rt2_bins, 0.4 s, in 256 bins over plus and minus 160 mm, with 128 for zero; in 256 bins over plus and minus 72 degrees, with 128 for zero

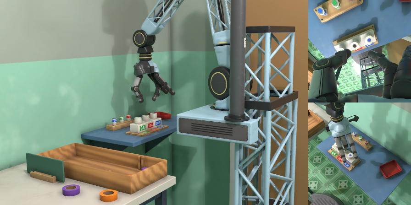R 486 -14 157, -2 -4 -100, -42 -91 4, 45, tips 0 -35 176, 30 122 160, 0 33 178, -30 122 160. Base. Camera -644 1536 444, 57 -81 -16, -82 -57 -2

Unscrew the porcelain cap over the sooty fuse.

0 127 137 116 127 129 70 178 128 128 128 128 128 128 128 128 128 128 128 128 128 128 128
